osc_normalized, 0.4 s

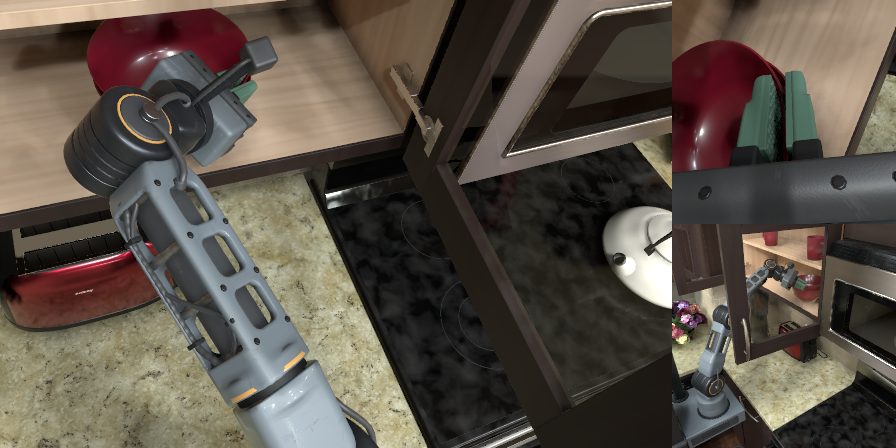R 615 9 574, 60 -69 -40, -80 -49 -36, 7. Camera 167 153 1023, 46 -34 -82, -37 -91 16

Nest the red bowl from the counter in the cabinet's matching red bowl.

[0.016, -0.001, -0.034, -0.020, 0.099, 0.003, 1.00]
